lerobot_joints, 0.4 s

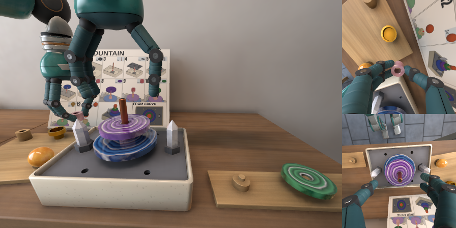R joints 113 34 -71 98 97 -94 9, 426 36 174, 1 0 -100, 19 98 0, 91, tips 0 -54 146, 12 54 147, -12 54 147. L joints 96 56 -71 86 -90 88 15, 559 185 90, 0 0 -100, 81 -59 0, 19, tips 0 18 145, 12 -18 146, -12 -18 146. Torso joints 434. Base. Head -9 21. Camera 195 -14 210, 93 -14 -35, -15 -99 0
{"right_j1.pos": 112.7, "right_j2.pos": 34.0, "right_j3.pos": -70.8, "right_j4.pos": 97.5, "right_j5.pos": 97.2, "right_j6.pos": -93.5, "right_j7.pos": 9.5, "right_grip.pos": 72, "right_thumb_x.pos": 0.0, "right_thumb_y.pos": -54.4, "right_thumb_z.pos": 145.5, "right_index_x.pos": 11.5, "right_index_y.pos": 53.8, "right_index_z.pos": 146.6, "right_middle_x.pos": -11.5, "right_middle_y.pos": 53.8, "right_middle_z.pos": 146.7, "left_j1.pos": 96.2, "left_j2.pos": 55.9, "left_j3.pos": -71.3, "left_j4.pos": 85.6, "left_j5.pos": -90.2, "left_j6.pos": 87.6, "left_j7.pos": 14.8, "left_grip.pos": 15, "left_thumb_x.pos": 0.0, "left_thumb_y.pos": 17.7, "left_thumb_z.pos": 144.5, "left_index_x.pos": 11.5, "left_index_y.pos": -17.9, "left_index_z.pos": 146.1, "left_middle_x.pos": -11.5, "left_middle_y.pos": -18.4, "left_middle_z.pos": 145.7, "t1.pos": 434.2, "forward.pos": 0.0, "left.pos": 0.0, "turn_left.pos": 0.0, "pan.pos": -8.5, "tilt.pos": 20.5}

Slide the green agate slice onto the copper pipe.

{"right_j1.pos": 111.8, "right_j2.pos": 45.7, "right_j3.pos": -68.9, "right_j4.pos": 110.2, "right_j5.pos": 100.6, "right_j6.pos": -94.1, "right_j7.pos": 11.0, "right_grip.pos": 64, "right_thumb_x.pos": 0.0, "right_thumb_y.pos": -50.5, "right_thumb_z.pos": 145.5, "right_index_x.pos": 11.5, "right_index_y.pos": 50.0, "right_index_z.pos": 146.6, "right_middle_x.pos": -11.5, "right_middle_y.pos": 50.0, "right_middle_z.pos": 146.7, "left_j1.pos": 102.3, "left_j2.pos": 53.9, "left_j3.pos": -68.8, "left_j4.pos": 97.3, "left_j5.pos": -86.2, "left_j6.pos": 93.7, "left_j7.pos": 1.5, "left_grip.pos": 3, "left_thumb_x.pos": 0.0, "left_thumb_y.pos": 7.6, "left_thumb_z.pos": 140.7, "left_index_x.pos": 11.5, "left_index_y.pos": -9.0, "left_index_z.pos": 143.4, "left_middle_x.pos": -11.5, "left_middle_y.pos": -9.7, "left_middle_z.pos": 143.0, "t1.pos": 432.5, "forward.pos": 0.0, "left.pos": 0.0, "turn_left.pos": 0.0, "pan.pos": -8.5, "tilt.pos": 20.5}
